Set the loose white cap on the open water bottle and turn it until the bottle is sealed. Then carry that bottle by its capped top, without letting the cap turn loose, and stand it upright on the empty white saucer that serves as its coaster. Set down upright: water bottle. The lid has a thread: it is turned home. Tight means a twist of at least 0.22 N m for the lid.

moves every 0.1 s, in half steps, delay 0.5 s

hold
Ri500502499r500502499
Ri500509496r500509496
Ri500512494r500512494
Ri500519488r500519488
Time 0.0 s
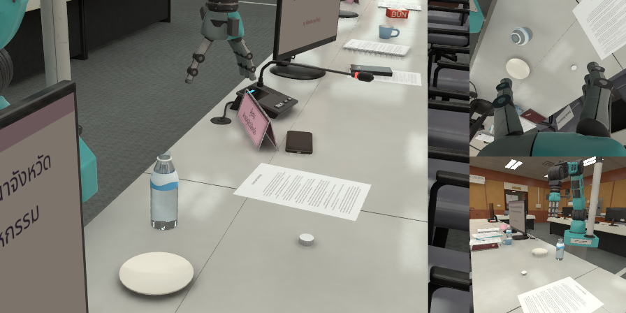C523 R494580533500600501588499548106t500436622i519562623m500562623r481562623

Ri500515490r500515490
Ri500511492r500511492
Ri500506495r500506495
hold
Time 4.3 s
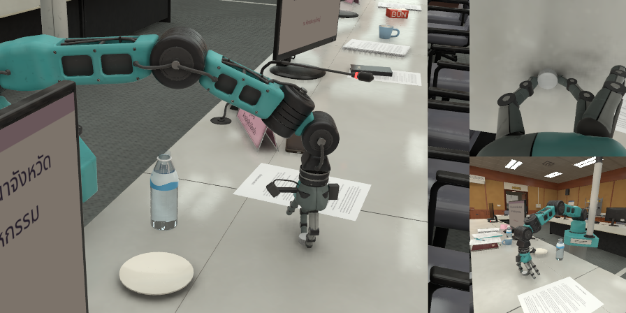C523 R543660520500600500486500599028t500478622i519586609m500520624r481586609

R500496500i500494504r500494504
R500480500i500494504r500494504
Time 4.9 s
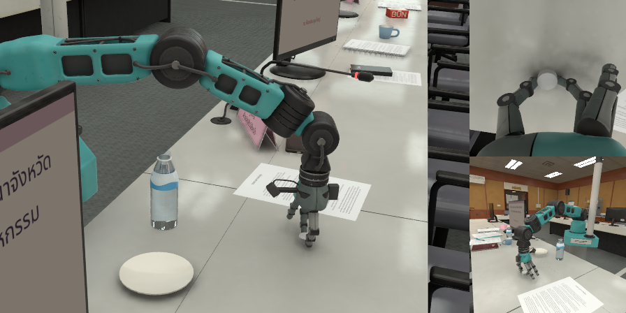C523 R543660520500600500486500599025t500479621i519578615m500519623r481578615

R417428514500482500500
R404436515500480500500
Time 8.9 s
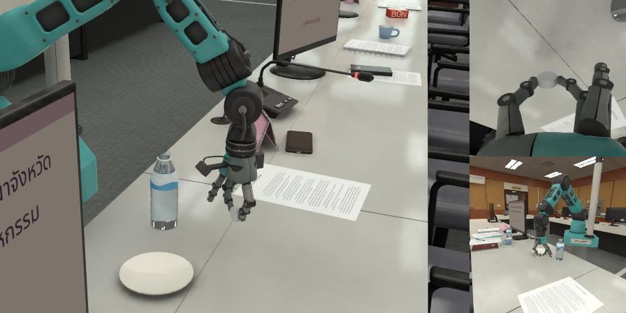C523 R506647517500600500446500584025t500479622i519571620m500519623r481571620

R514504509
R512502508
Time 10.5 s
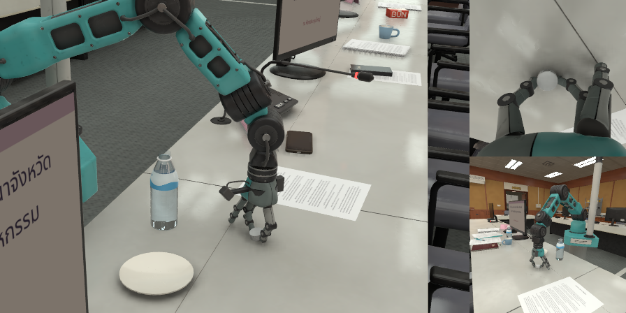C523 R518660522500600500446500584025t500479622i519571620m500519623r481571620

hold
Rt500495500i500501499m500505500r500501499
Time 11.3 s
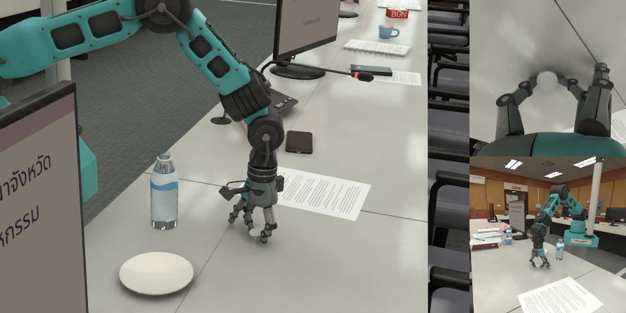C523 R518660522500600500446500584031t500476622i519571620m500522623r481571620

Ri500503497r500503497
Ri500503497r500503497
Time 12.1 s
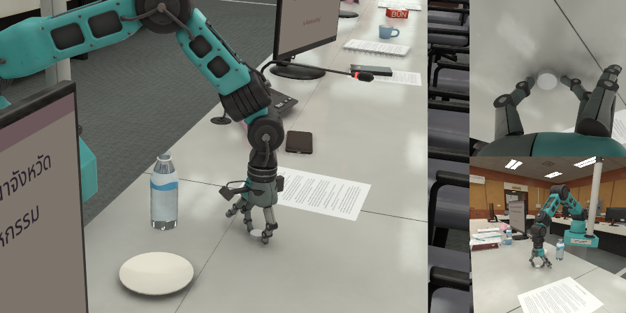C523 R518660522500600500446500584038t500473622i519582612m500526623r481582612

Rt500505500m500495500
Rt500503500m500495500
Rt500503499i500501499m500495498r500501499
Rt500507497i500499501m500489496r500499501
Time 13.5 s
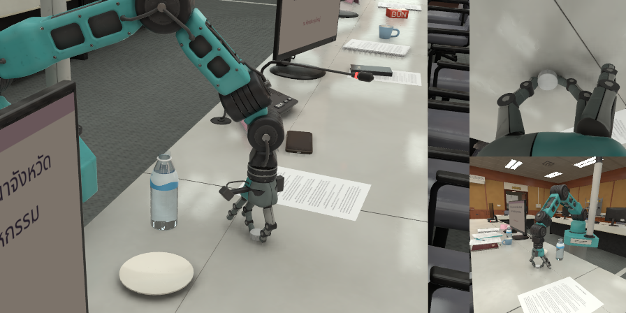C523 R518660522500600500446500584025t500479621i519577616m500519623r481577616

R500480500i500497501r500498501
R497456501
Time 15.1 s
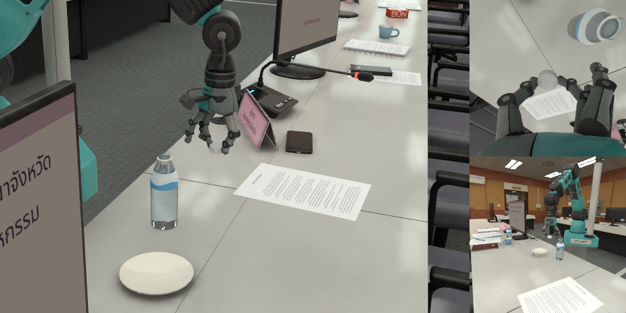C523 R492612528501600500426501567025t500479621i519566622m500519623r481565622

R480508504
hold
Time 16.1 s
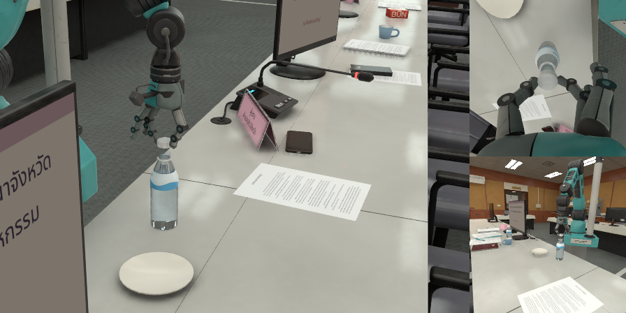C523 R468615532500600500415500553025t500479621i519566622m500519623r481565622

R500510500
hold
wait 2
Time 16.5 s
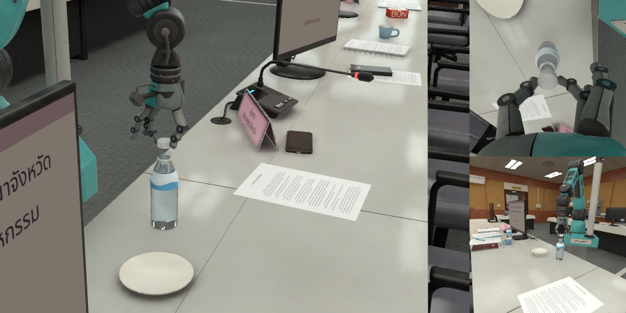C523 R468616532500600500415500553025t500479621i519566622m500519623r481565622

hold
hold
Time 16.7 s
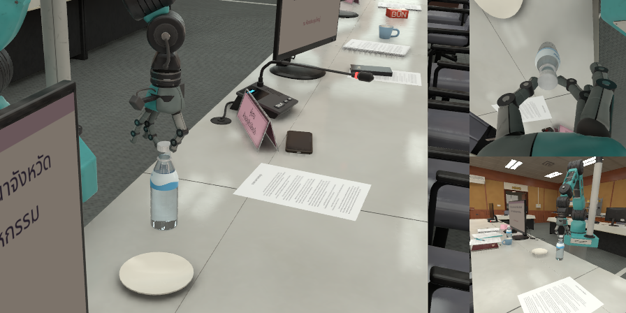C523 R468617532500600500415500553025t500479621i519566622m500519623r481565622

R498502499
R499504497
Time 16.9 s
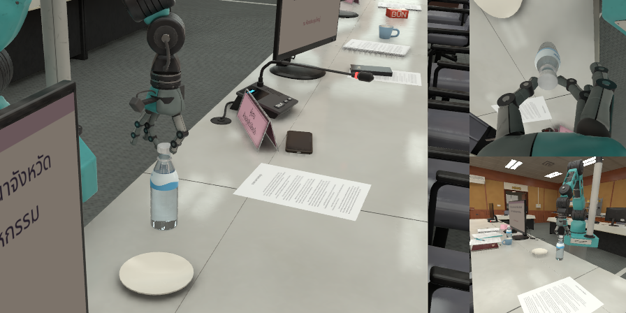C523 R468618532500600500415500553025t500479621i519566622m500519623r481565622

R501506498
R500508500
R500510500
R500508500
R500504500
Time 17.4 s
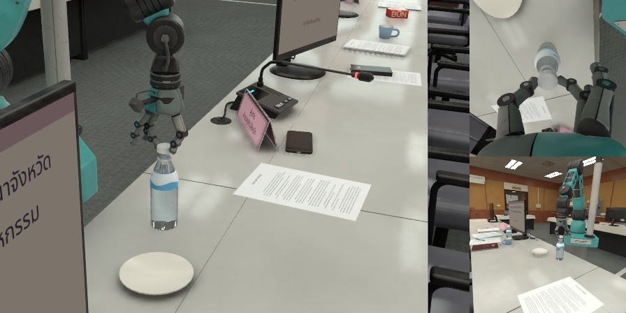C523 R468618532500600500415500553025t500479621i519566622m500519623r481565622

hold
hold
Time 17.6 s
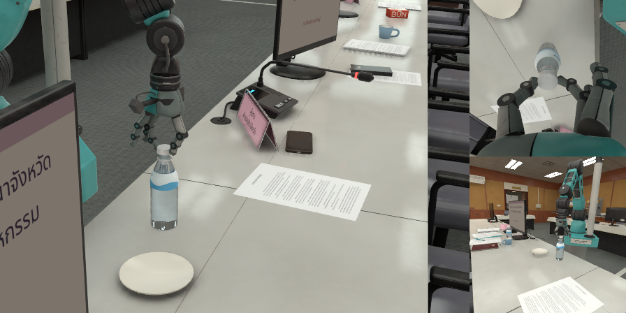C523 R468619532500600500415500553025t500479621i519566622m500519623r481565622

Rt500505499m500492498
Rt500501500m500500501
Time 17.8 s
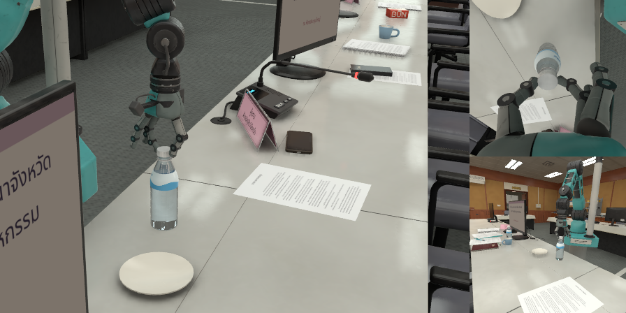C523 R468620532500600500415500553025t500479621i519566622m500519623r481565622

Rt500499500m500501500
hold
Rt500499500m500500499
Rt500499500m500501500
Rt500495500i500501499m500505500r500501499
Rt500489500i500510495m500509500r500511494
Rt500488500i500512493m500511500r500514492
Rt500487500i500514491m500512500r500514492
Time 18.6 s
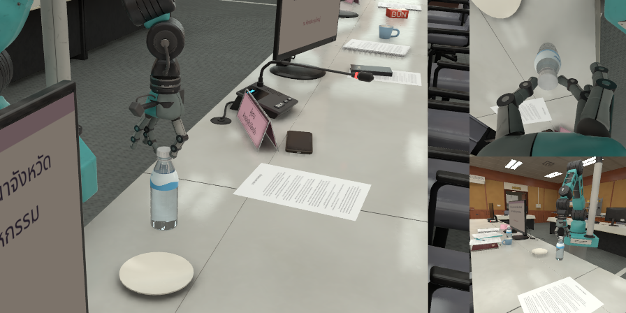C523 R468620532500600500415500553028t500478621i519566622m500521623r481565622

Rt500488500i500512492m500512500r500512492
Rt500488500i500509494m500512500r500508494
Rt500488500i500505496m500511500
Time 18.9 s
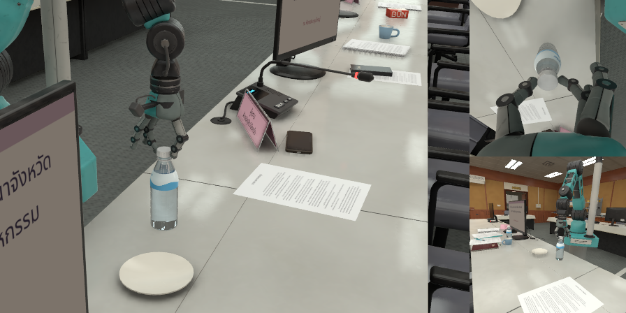C523 R468620532500600500415500553031t500477621i519566621m500522623r481565622

Rr500502498
Rt500495500i500501499
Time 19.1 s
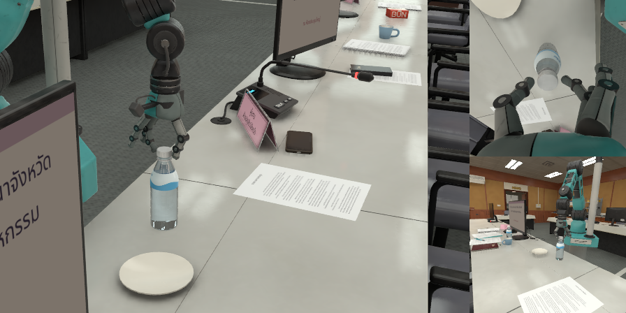C523 R468620532500600500415500553043t500470622i519573618m500528623r481573618

Ri500502498r500501499
Rr500503497
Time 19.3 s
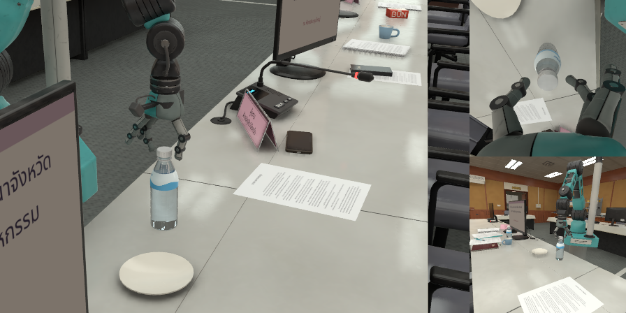C523 R468620532500600500415500553057t500464622i519581613m500536623r481581613

hold
Rr500503497
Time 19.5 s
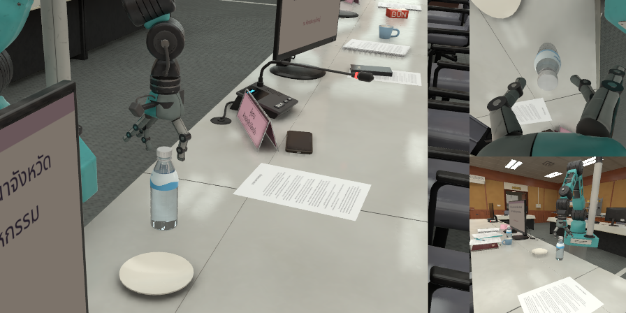C523 R468620532500600500415500553071t500457622i519585609m500543623r481585610

Ri500503497r500503497
R500514500500488500500r500502498
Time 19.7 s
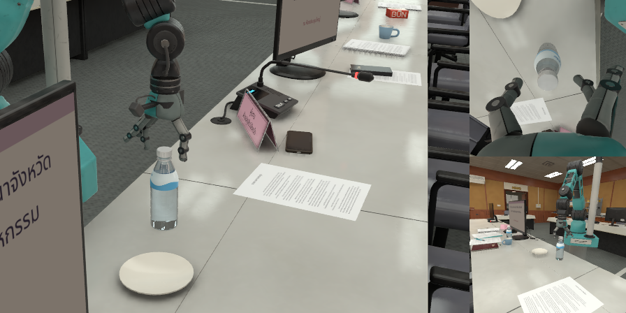C523 R468620532500600500415500553078t500453622i519584610m500546623r481584610

R499538502500468500500
R499554502500456500500
R499554502500456500500i500502498
R499540502500468500500
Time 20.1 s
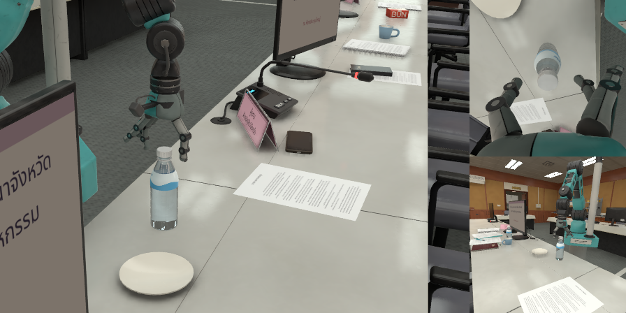C523 R468620532500600500415500553079t500453622i519584610m500546623r481584610

R500518500500484500500r500502498
R500504500i500503497
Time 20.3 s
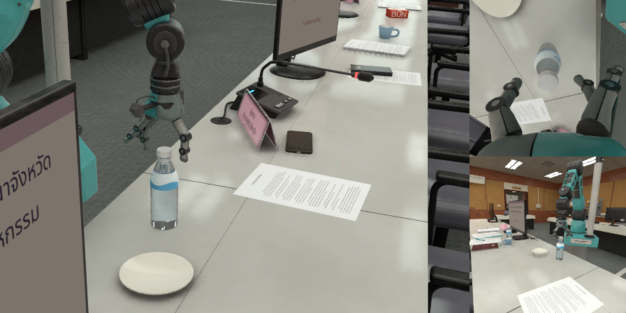C523 R468621532500600500414500550079t500452622i519584610m500546623r481584610

hold
Rr500502498
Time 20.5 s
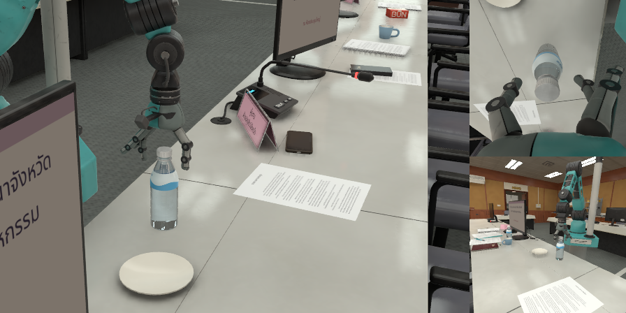C523 R468627532500600500406500535079t500452622i519584610m500546623r481584611

hold
hold
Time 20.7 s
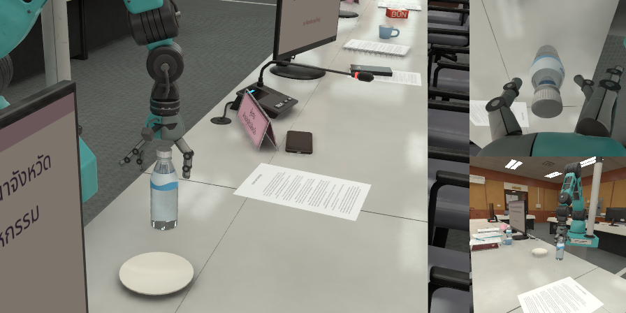C523 R468632532500600500403500523079t500452622i519584610m500546623r481584611

R501512498r500502498
R499522497
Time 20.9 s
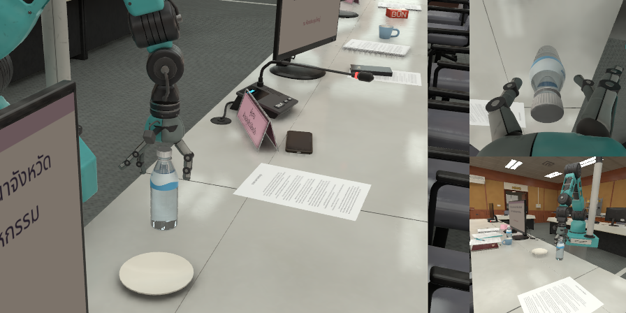C523 R468633532500600500402500521079t500452622i519584610m500546623r481583611

R499524497r500504496
R499522497
R498520499
R500516500500504500500
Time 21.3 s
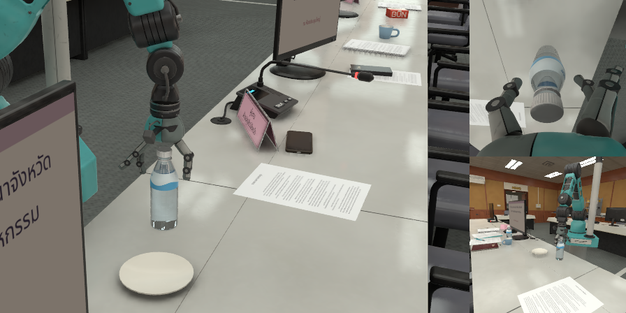C523 R468633532500600500402500521079t500452622i519584610m500546623r481582612

R500510500500524500500
R498512499498548499500
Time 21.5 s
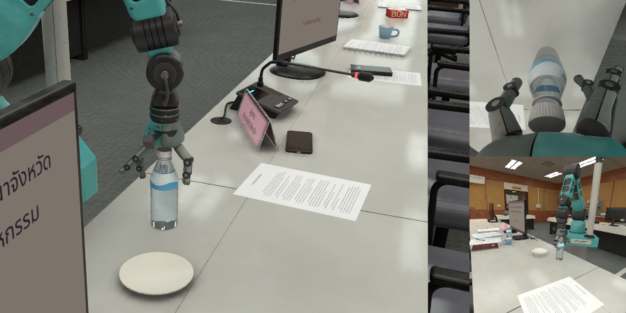C523 R468636532500600500402500521079t500452622i519584610m500546623r481581613

R498512499498576499500
R498514499500598500500
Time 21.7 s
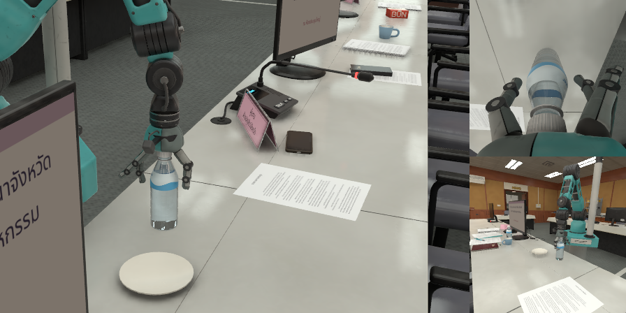C523 R467638532500600500402500521079t500452622i519584610m500546623r481582612

R498514499500608500500
R498514499500612500500
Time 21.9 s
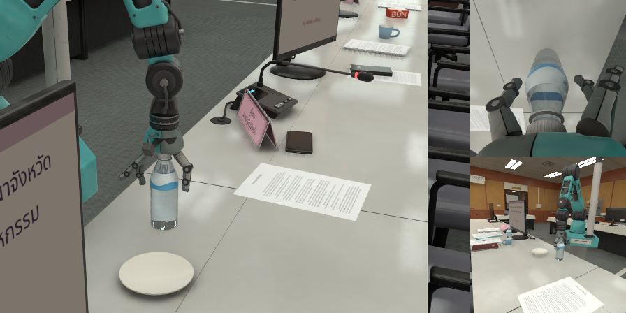C523 R467639532500600500403500525079t500452622i519584610m500546623r481582612

R498516499501612498500
R496516499499612497500
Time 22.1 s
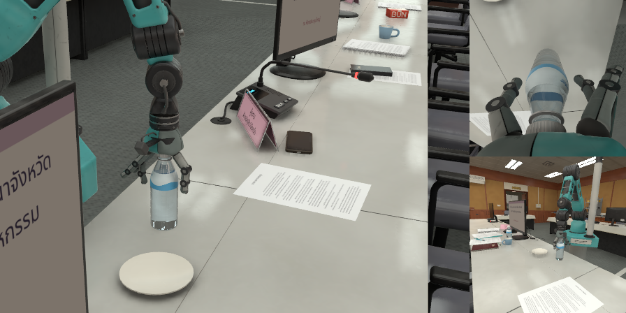C523 R467639532500600500411500545079t500452622i519584610m500546623r481582612

R496516499500610500500
R496516499500610500500
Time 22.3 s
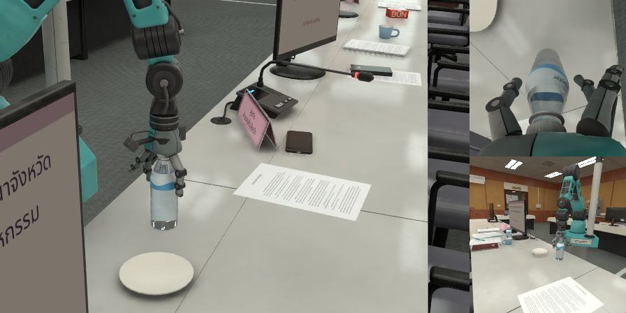C523 R468639532500600500435500576079t500452622i519584610m500546623r481582612

R496516499500612500500
R496518501501612498500
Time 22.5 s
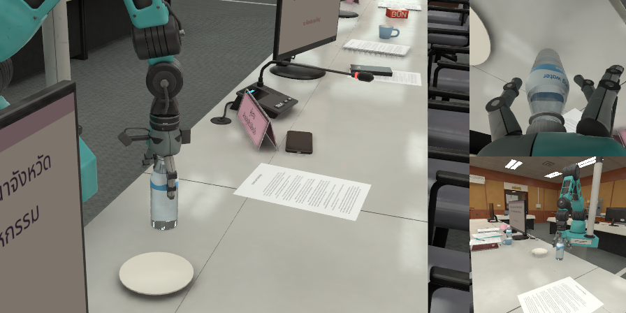C523 R468639532500600500472500596079t500452622i519584610m500546623r481582612

R496518501499610497500
R496518501499610497500
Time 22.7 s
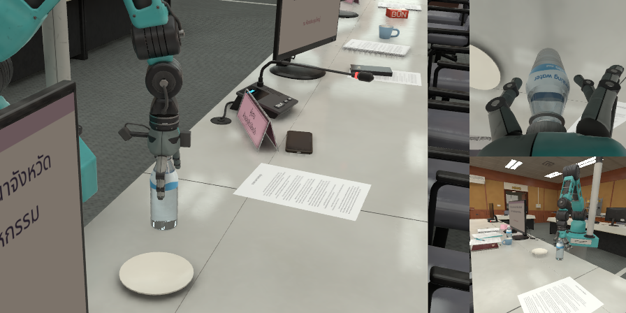C523 R468639532500600500513500599079t500452622i519584610m500546623r481582612

R496520501501610498500
R496520501500612500500
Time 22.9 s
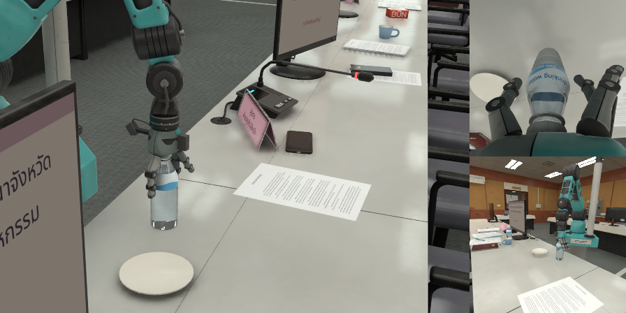C523 R468639532500600500553500585079t500452622i519584610m500546623r481582612

R496522501498612499500
R496522501499612497500
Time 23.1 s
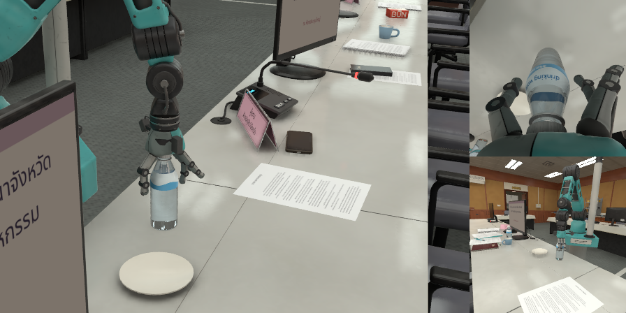C523 R468639532500600500583500556079t500452622i519584610m500546623r481582612

R494522500499610497500
R494524500498610499500
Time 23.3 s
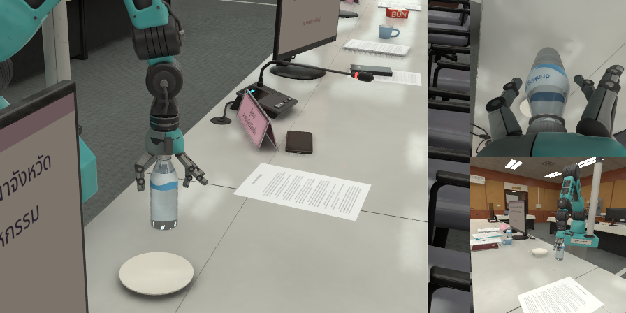C523 R468639532500600500598500519079t500452622i519584610m500546623r481582612

R496524501498610499500
R496524501498610499500
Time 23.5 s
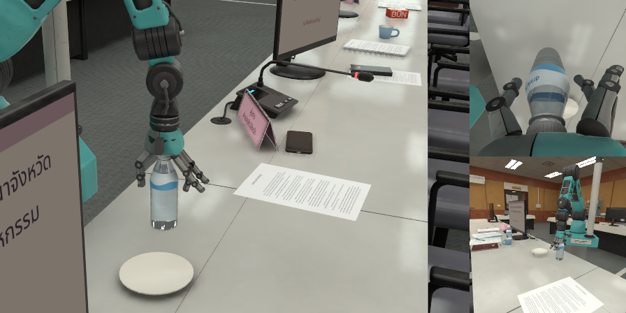C523 R468640532500600500597500476079t500452622i519584610m500546623r481582612

R496524501498612499500
R495524502498610499500
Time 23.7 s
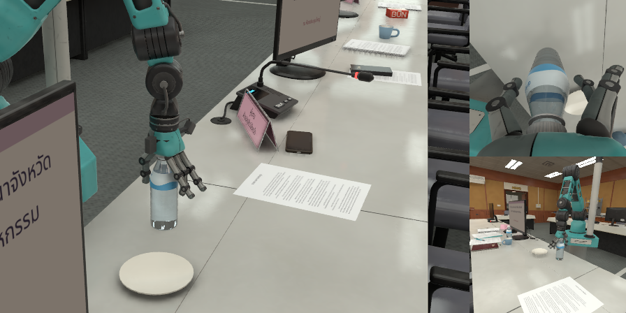C523 R468640532501600501579500439079t500452622i519584610m500546623r481582612

R496524501498596499500
R498524499498578499500
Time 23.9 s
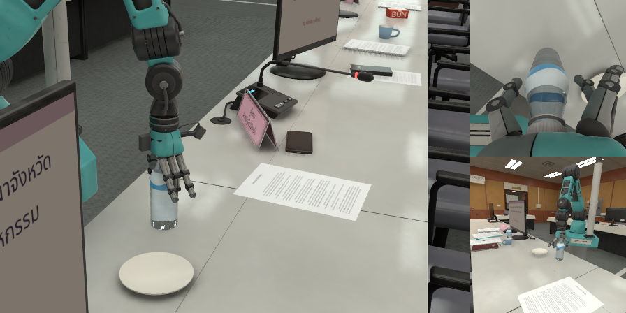C523 R468640532500600500548500412079t500452622i519584610m500546623r481582612

R498524499499562502500
R497524501499544502500
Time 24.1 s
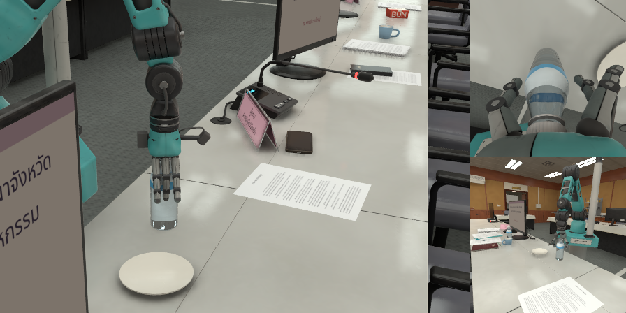C523 R468640531500600500508500400079t500452622i519584610m500546623r481582612

R498524499499524502500
R498524499499510502500
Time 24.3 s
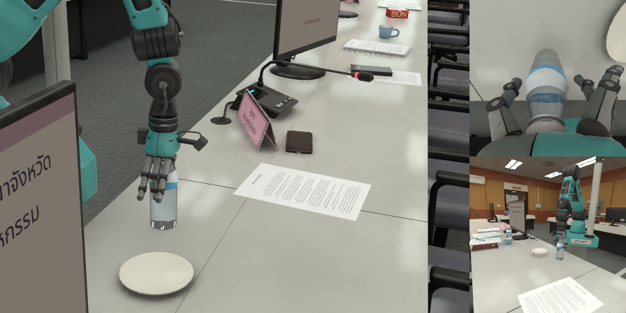C523 R467640532501600500469501405079t500452622i519584610m500546623r481582612

hold
hold
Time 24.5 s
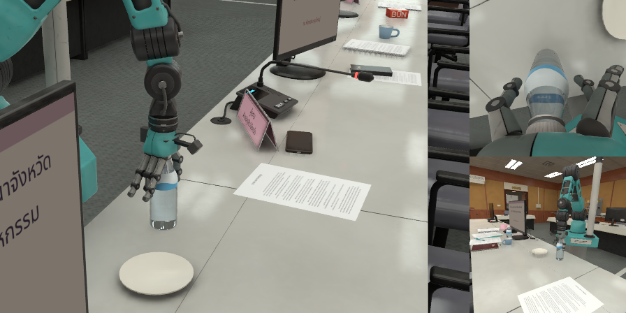C523 R467640532501600500445501416079t500452622i519584610m500546623r481582612

R496528499500520500500
R496530499500538500500
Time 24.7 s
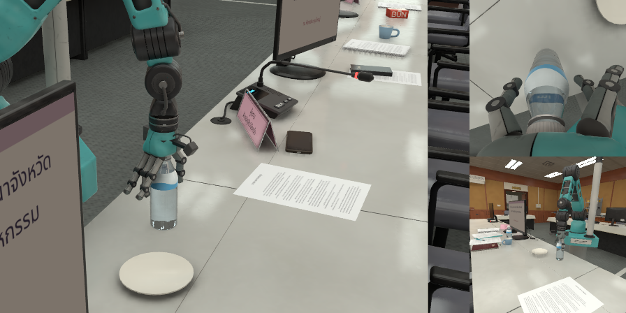C523 R467640532500600500435500424079t500452622i519584610m500546623r481582612

R496530501499542502500
R496530501499540502500
